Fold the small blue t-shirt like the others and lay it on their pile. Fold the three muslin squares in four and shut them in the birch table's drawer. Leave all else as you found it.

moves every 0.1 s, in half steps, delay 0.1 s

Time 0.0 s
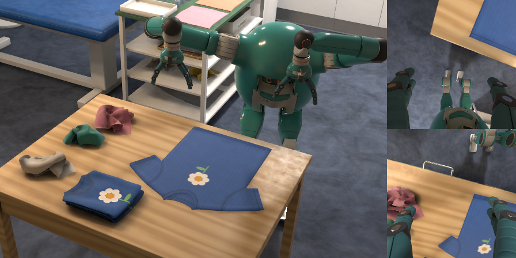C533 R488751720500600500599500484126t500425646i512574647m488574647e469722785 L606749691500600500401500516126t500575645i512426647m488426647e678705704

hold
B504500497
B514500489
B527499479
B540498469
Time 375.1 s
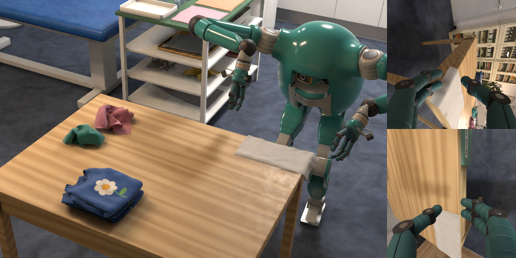C533 R546770712479586454539550577034t500474646i512525647m488525647e515723799 L640783649433543440461410478034t500526645i512475647m488475647e749734699

R459486518512502495500t500499500i500501500m500501500 L494500472499534510500t500501500i500499500m500499500e508512505
R463488515510502497500 L494502476499534510500
R465490515t500499500i500501500m500501500 L492504481499534508500t500501500i500499500m500499500
R469492515 L492504483499534508500
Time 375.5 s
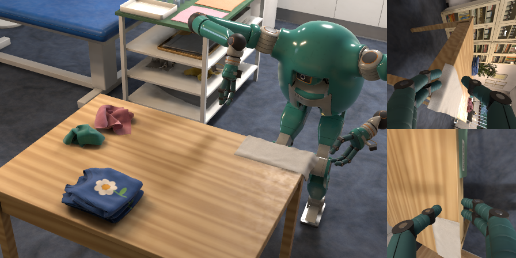C533 R538767716481590462541543580036t500473646i512526647m488526647e515723804 L639783644417538458463408489036t500527645i512474647m488474647e750735699

R471494515502500500500t500499500i500501500m500501500 L492504483497532510500t500501500i500499500m500499500
R471494515 L492510483497532508500e468498477
R473496512t500499500i500501500m500501500 L493516485499532508500t500501500i500499500m500499500e459496471
R473496512 L493514487499532508500e459504471
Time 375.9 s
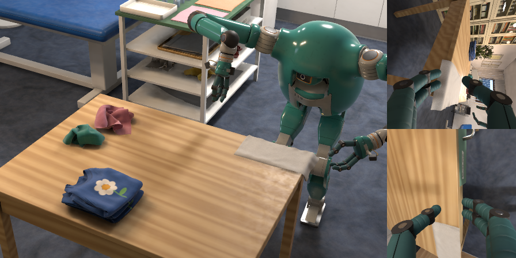C533 R532766719481591463541542581037t500472646i512527647m488526647e514723809 L637785641408532479467405500037t500528645i512473647m488473647e743735694

R475496512i500501500m500501500 L493520489499534508500t500501500i500499500m500499500e453516468
R479496512 L493520491499534508500e447518466
R483498509 L491518493499530508500e447514470
R485500507 L494514495499522506500e456510478
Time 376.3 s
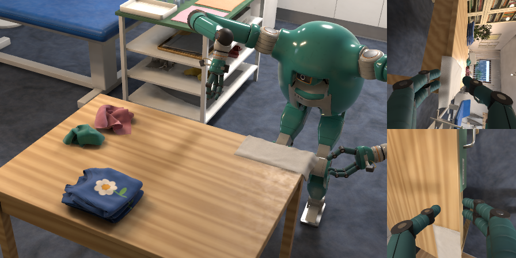C533 R527765722481591463541542581039t500472646i512527647m488527647e514723813 L635789639404526502474404508039t500529645i512473647m488473647e733738687

R490500505 L496510496498514504500
hold
L500502500500502500500
hold
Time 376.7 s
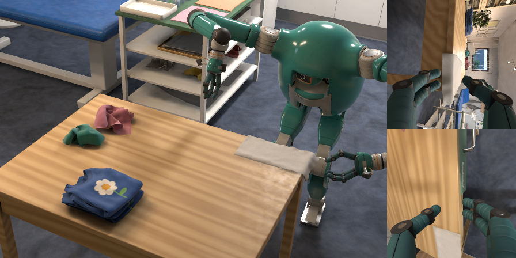C533 R525765723481591463541542581039t500472646i512527647m488527647e514723814 L634790638403524511477403511039t500529645i512473647m488473647e729739685

hold
hold
L496496498498498502500
L490492497496498504500
L483486493492496505500
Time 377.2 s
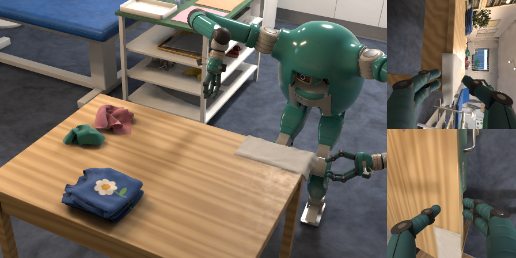C533 R525765723481591463541542581039t500472646i512527647m488527647e514723814 L634790638403523510478403512039t500529645i512473647m488473647e729740685

L477480490491494507500
L471472488489492511500
L465470485485490513500
L460462481483488513500
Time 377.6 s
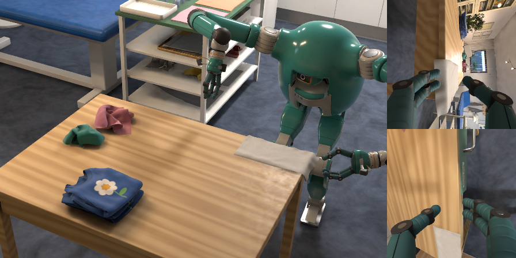C533 R525765723481591463541542581039t500472646i512527647m488527647e514723814 L628785636402518504483403518039t500529645i512473647m488473647e728740684

L458458477483484513500
L459454471483480513500
L465456463487476513500
L474466454493472511500
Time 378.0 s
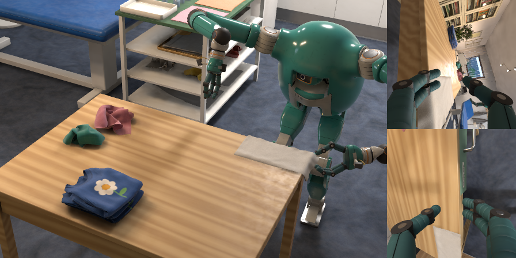C533 R525765723481591463541542581039t500472646i512527647m488527647e514723814 L620775630401507490490405529039t500529645i512473647m488473647e726742684

L487480447501468506500e496506498
L501492440508466501500e496502498
L513504437514466499500e496500498
L520518434518466496500e496504498
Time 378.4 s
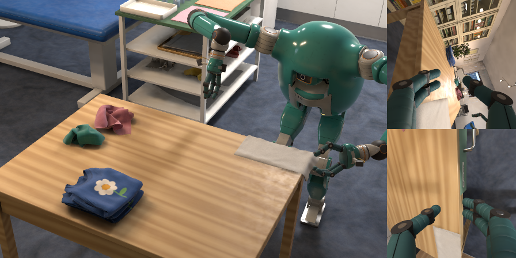C533 R525765723481591463541542581039t500472646i512527647m488527647e514723814 L618772617406505467487404524039t500529645i512473647m488473647e725743683

L527528436522466496500e494506497
L529536439526468494500e492502497
L531542445529470491500e492502497
L532548455533470491500e496502496
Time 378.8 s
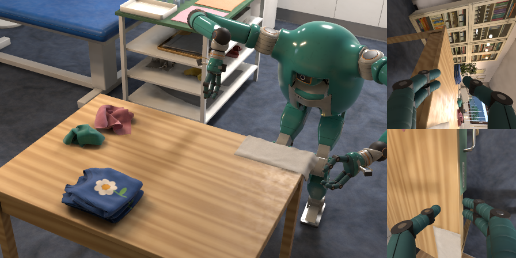C533 R525765723481591463541542581039t500472646i512527647m488527647e514723814 L624778604416516448480402503039t500529645i512473647m488473647e724744682

L533554465535474491500e494504501
L532556475539478491500
R500502500 L527560488541482490500
L520558502544486492500e492504497
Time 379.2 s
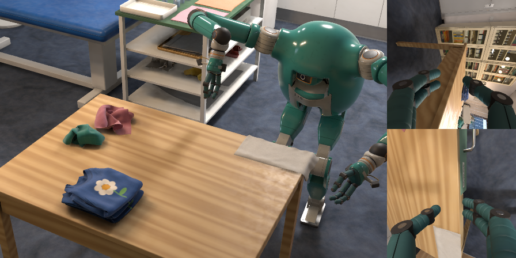C533 R525765723481591463541542581039t500472646i512527647m488527647e514723814 L631791597428536441476407473039t500529645i512473647m488472647e722745682

L513556515546492496500e488494497
L506546526546496500500e490498497
L497538536546500502500e490500497
L490532545547504506500e490502497
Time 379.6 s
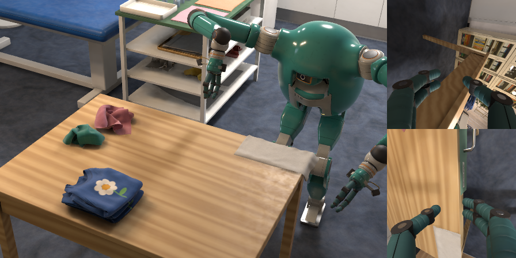C533 R525765723481591463541542581039t500472646i512527647m488527647e514723814 L634803602432556453476422442039t500529645i512473647m488472647e720745681

L482516552545508510500e490498497
L481508554541514513500e492502499
L489502555533522515500e496506498
L507504556523530514500e504506502
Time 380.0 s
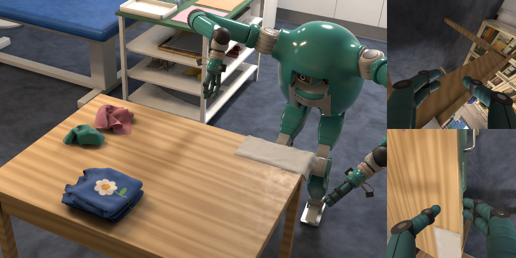C533 R525765723481591463541542581039t500472646i512527647m488527647e514723814 L630806613424561478476441423039t500529645i512473647m488472647e719745681

L528504548509536511500e512510503
L543506538497538510500e516510505
L553508532487538511500e518510504
L555506527481536514500e518508504
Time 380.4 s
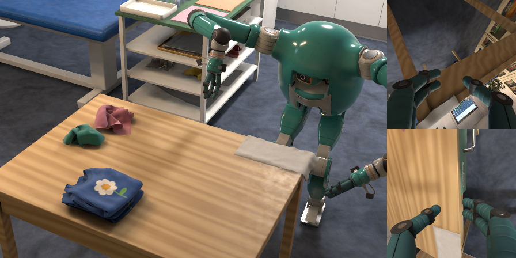C533 R525765723481591463541542581039t500472646i512527647m488527647e514723814 L636807624417555501461442429039t500529645i512473647m488472647e722747682

L556504525479534516500e521508508
L554500523477532518500e519510506
L552494520476528520500e519508506
L550490518476526520500e517506507
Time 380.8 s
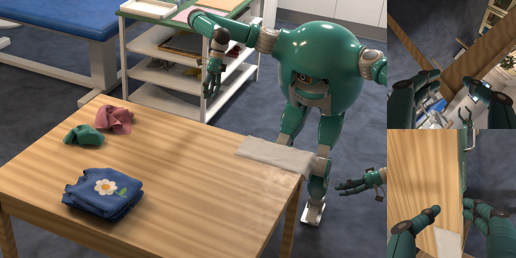C533 R525765723481591463541542581039t500472646i512527647m488527647e514723814 L648807630412546514454427450039t500529645i512473647m488472647e727748684

L548486516474524520500e517504507
L543486514476520522500e515506507
L541484513476518522500e512506505
L539482511476516522500e510504505
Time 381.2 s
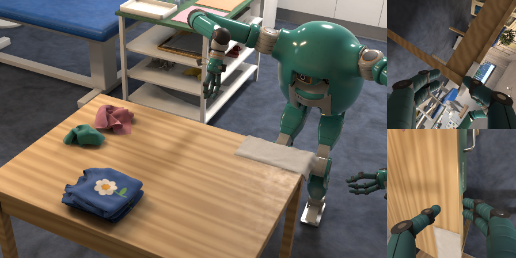C533 R525765723481591463541542581039t500472646i512527647m488527647e514723814 L657804633409537520459414470039t500529645i512473647m488472647e730749685

L537484511478512520500e514506505
L533484509478510520500e512504505
L531484507479510518500e508502505
L527484506481508516500e508502505
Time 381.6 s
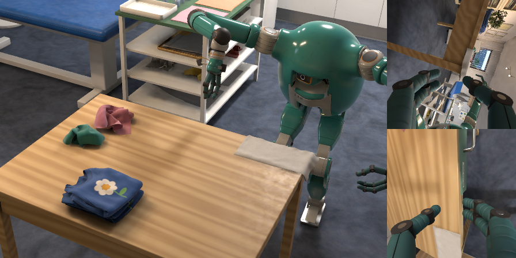C533 R525765723481591463541542581039t500472646i512527647m488527647e514723814 L665800635406525523472404492039t500529645i512473647m488472647e733750686

L523486506485506513500e506502501
L520488504487504513500e504500502
L516490503489504511500
L512492503491502507500
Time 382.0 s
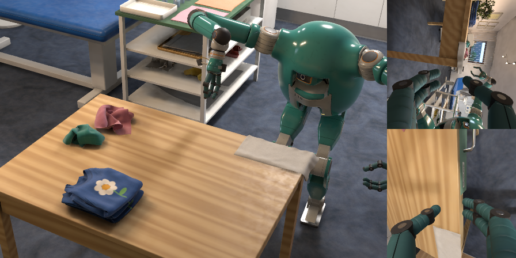C533 R525765723481591463541542581039t500472646i512527647m488527647e514723814 L670797637405519525482402504039t500529645i512473647m488472647e734750687

L508494501494502504500
hold
hold
hold
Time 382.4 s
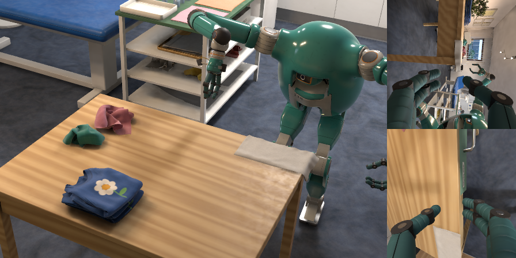C533 R525765723481591463541542581039t500472646i512527647m488527647e514723814 L672796637405517525484402508039t500529645i512473647m488472647e735750687

B501498500
B503492500
B505486500
L496500502498500500500 B508479500
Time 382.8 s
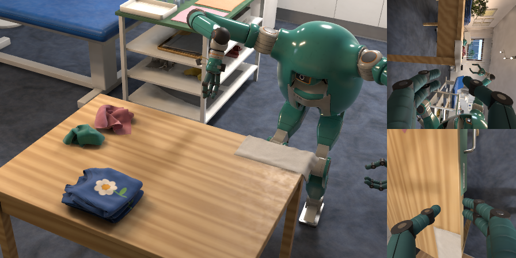C533 R522765723481591463541542581039t500472646i512527647m488527647e511723814 L669796637405517525484402507039t500529645i512473647m488472647e731750688

B510474499
L500500500 B512470499
B513467499
B513466500
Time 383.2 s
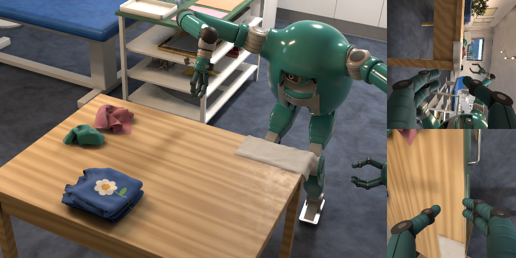C533 R509765724481591463542542581039t500472646i512527647m488527647e498723816 L655796639405517525485402508039t500529645i512473647m488472647e718750689

B513466499
B512467499
B511469499
B510473500
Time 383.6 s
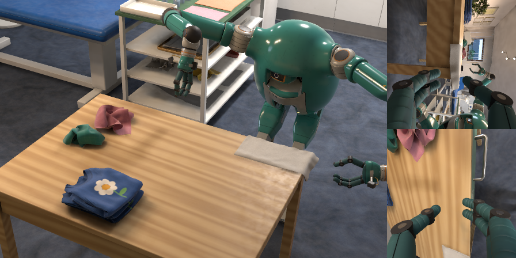C533 R493765727481591463542542581039t500472646i512527647m488527647e483723818 L639796640405517526485402508039t500529645i512473647m488472647e703750690

B509479500
B506485500
B503491500
hold
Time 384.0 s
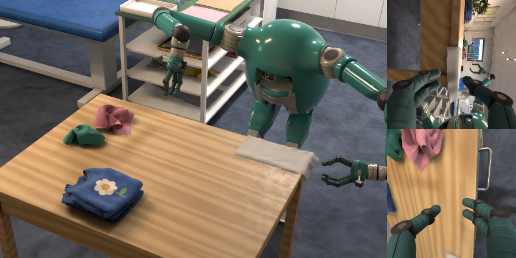C533 R485765727481591463542542581039t500472646i512527647m488527647e475723819 L631796641405517526484402508039t500529645i512473647m488472647e695750691

hold
hold
hold
hold
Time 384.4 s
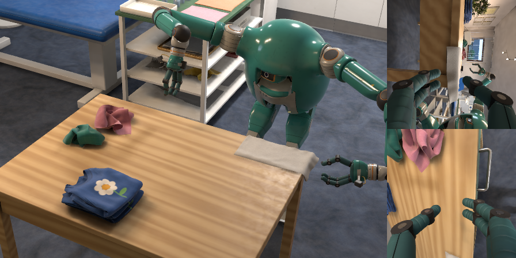C533 R486765727481591463542542581039t500472646i512527647m488527647e475723819 L632796641405517526485402508039t500529645i512473647m488472647e695750691

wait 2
L498500500t500501500i500499500m500499500
L494502503
L492504505t500502500i500498500m500498500
L493504507t500502500i500497500m500498500
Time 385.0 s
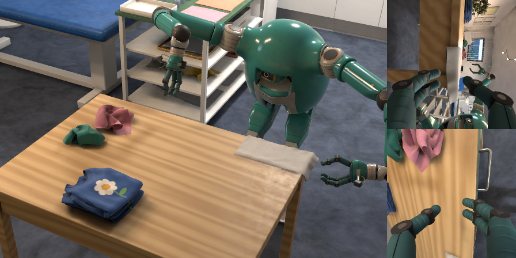C533 R485765727481591463542542581039t500472646i512527647m488527647e475723819 L631796641405517526485402508041t500530645i512472647m488472647e695750691

L491504507i500498500m500498500
L491504507
L491504507
L491504507t500502500i500498500m500498500
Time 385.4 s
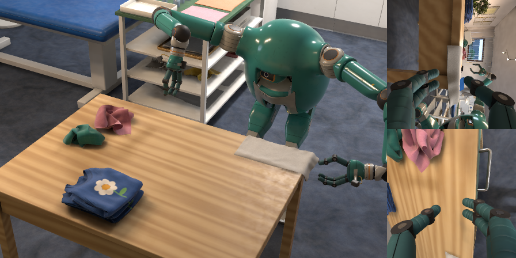C533 R485765727481591463542542581039t500472646i512527647m488527647e475723819 L629797643405517526485402508044t500531645i512470647m488470647e696750692

L490502505
L490502505
L490502505
L490502505500498500500
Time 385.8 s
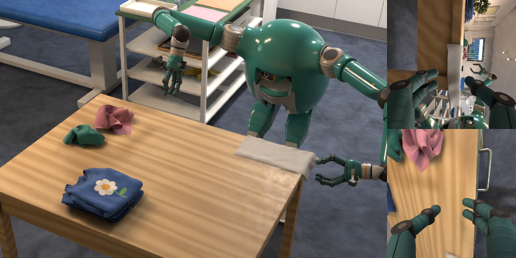C533 R485765727481591463542542581039t500472646i512527647m488527647e475723819 L627798644405517526485402508048t500533645i512468647m488468647e696749692

L490500505
L491498507
L489500507
L488500505
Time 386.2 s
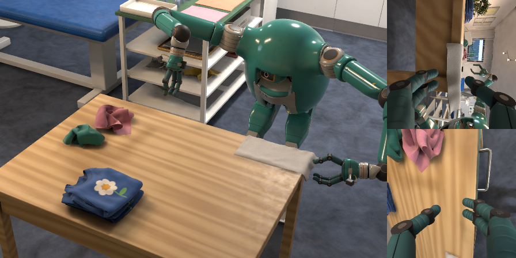C533 R485765727481591463542542581039t500472646i512527647m488527647e475723819 L625798645405517525485402508048t500533645i512468647m488468647e697749692

L490500505
L490500505
L490500505
L490498505
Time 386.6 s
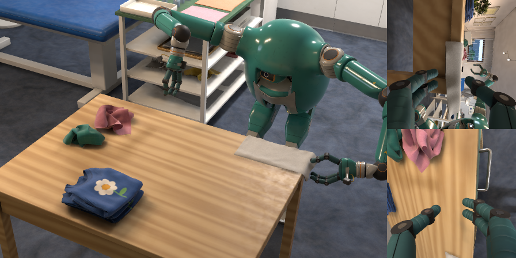C533 R485765727481591463542542581039t500472646i512527647m488527647e475723819 L622798646405517525485402508048t500533645i512468647m488468647e697748692

L490500505
L490500505
L488500505
L488498505
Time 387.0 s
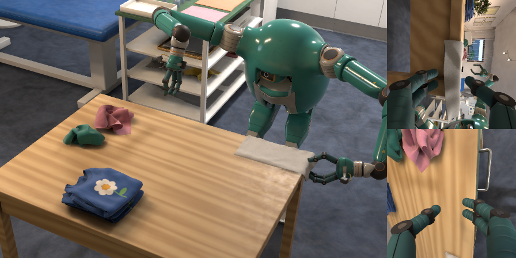C533 R485765727481591463542542581039t500472646i512527647m488527647e475723819 L620798647405517525485402508048t500533645i512468647m488468647e697748692

L489498507
L492498505t500499500i500501500m500501500
L494498503
L496496500
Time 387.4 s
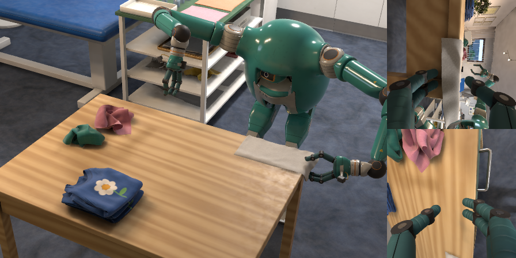C533 R485765727481591463542542581039t500472646i512527647m488527647e475723819 L618797648405517525485402508047t500533645i512468647m488469647e697747692

L500494500t500494499i500505499m500505499
L504492500t500499500i500501500m500501500
L504494498t500494499i500505499m500505499
L504496498t500499500i500501500m500501500
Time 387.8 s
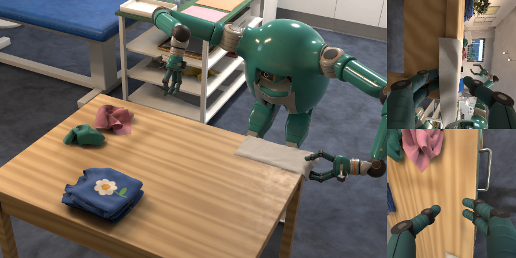C533 R485765727481591463542542581039t500472646i512527647m488527647e475723819 L618796648405517525485402508042t500529645i512471646m488471646e698747693

Lt500493499i500506499m500506499
L502498500t500502501i500499501m500499501
hold
hold
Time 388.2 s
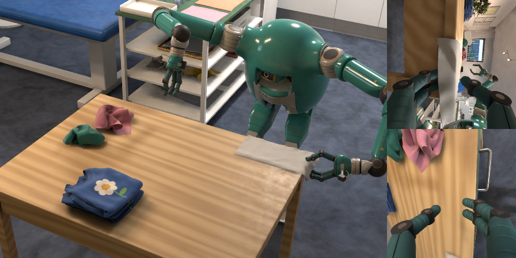C533 R485765727481591463542542581039t500472646i512527647m488527647e475723819 L619796648405517525485402508036t500527645i512474646m488474646e698746693

Li500499500m500499500
Lt500499500i500501500m500501500
Lt500499500
L502498498
L504496498t500497499i500503499m500502499
L504496498t500492498i500506498m500506498
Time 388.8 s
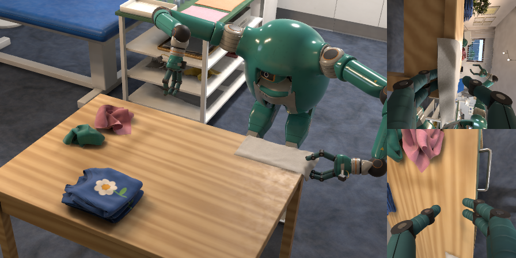C533 R485765727481591463542542581039t500472646i512527647m488527647e475723819 L619795648405517525485402508038t500528646i512473647m488473647e698746693

L504496498t500499500i500501500m500501500
L504496498t500496500i500503500m500504500
L504494498t500497500i500503500m500504500
L504494498502502500500t500495499i500505499m500505499
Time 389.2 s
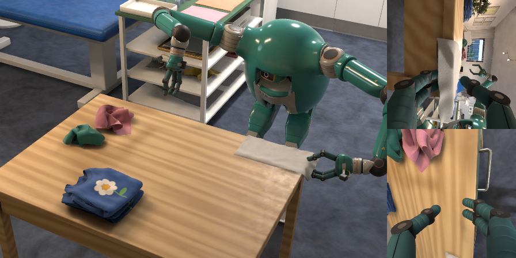C533 R485765727481591463542542581039t500472646i512527647m488527647e475723819 L620794647405517525485402508029t500523645i512477646m488477646e698746693

L504496498t500494499i500505499m500506499
L504496498500500500500t500494498i500505499m500508498
L506494497t500497499
Lt500497499i500504499m500505499
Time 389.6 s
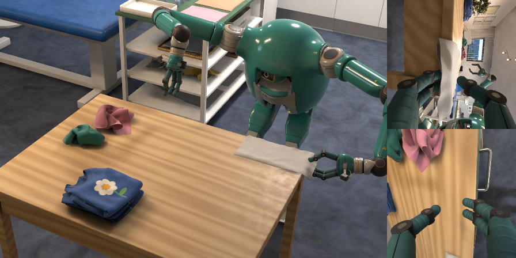C533 R485765727481591463542542581039t500472646i512527647m488527647e475723819 L621794647405517526484402508019t500517644i512482645m488481646e698746693

L504496500t500501503i500500502m500500502
Lt500500503i500501502m500501502
L502498498t500499502i500502502m500502502
L502500498t500499500i500501500m500501500
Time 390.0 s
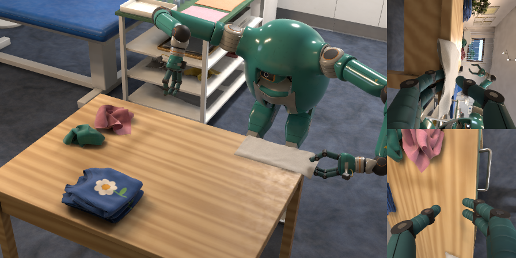C533 R485765727481591463542542581039t500472646i512527647m488527647e475723819 L621793647405517525484402508016t500516646i512484647m488484647e698746693

Lt500494497i500505498m500505498
L502500500t500497499i500502499m500503499
Lt500493497i500506498m500506498
Lt500490496i500508497m500508497
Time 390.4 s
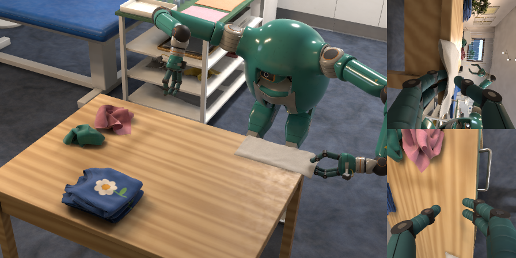C533 R485765727481591463542542581039t500472646i512527647m488527647e475723819 L622793647405517525484402508007t500512644i512487646m488488646e698746693

Lt500489495i500509496m500509496
Lt500504502i500498501m500498501
Lt500500501i500501501m500501501
Lt500494498i500505499m500505499
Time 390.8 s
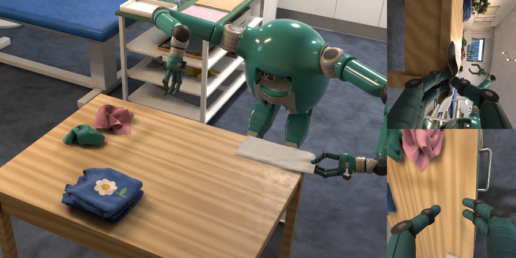C533 R485765727481591463542542581039t500472646i512527647m488527647e475723819 L622793647405517525484402508000t500507643i512491644m488492644e698746693

Lt500491496i500508497m500508497
Lt500491496i500507497m500507497
Lm500507497
hold
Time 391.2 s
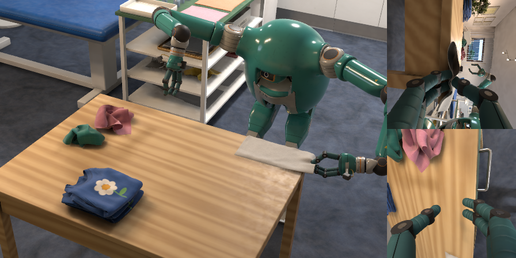C533 R485765727481591463542542581039t500472646i512527647m488527647e475723819 L622793647405517525484402508000t500505643i512493644m488493645e698746693

L502498498
hold
L500500500
hold
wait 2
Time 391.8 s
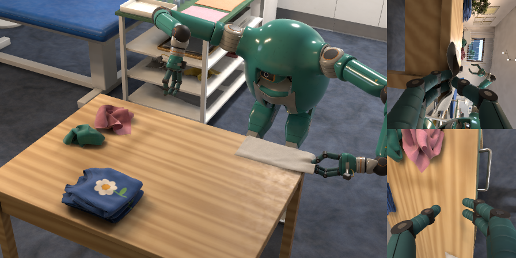C533 R485765727481591463542542581039t500472646i512527647m488527647e475723819 L622793646405517525484402508000t500505643i512493644m488493645e698746693

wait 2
L496494502497500494500
L490488505493500489500e506474503
L483482509491500483500e511462507
L479478512488500479500e513460513
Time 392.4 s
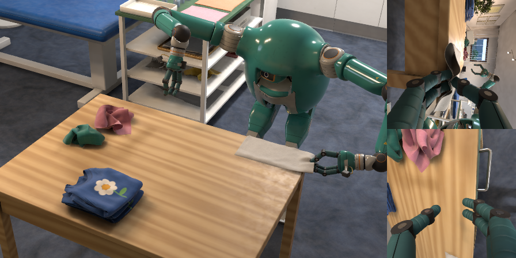C533 R485765727481591463542542581039t500472646i512527647m488527647e475723819 L620791647406525524477403512000t500505643i512493644m488493645e700741694

L477476512488500477500e513462513
L477478512488500475500e511464513
L477476512488500475500e509464513
L479476512488500475500e505468510
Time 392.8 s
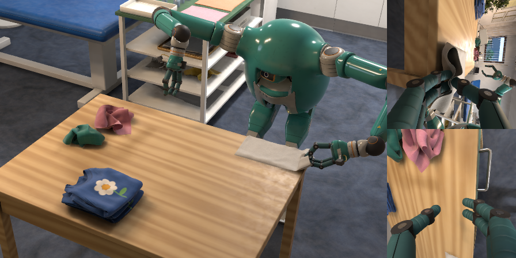C533 R485765727481591463542542581039t500472646i512527647m488527647e475723819 L616787650412541522462409519000t500505643i512493644m488493645e702735696

L479476510488500475500
L479476510486500475500
L479476510486500475500
L479476512488500477500
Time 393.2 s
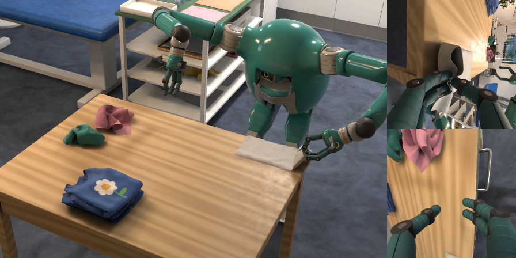C533 R485765727481591463542542581039t500472646i512527647m488527647e475723819 L611781652422561516445422528000t500505643i512493644m488493645e702727698

L479476512488500477500
L479478510488500475500
L479478510488500475500
L479478512488502475500
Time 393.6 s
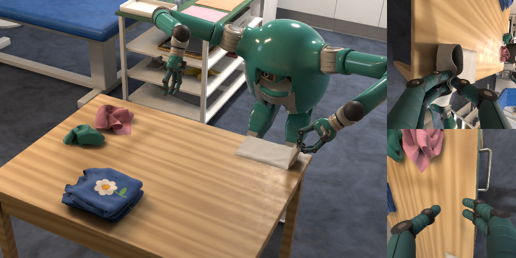C533 R485765727481591463542542581039t500472646i512527647m488527647e475723819 L607777654434575510432436534000t500505642i512493644m488493645e699722698

L479478512488502475500
L477478512488500475500e467464495
L477478512488500475500
L477476512486500475500
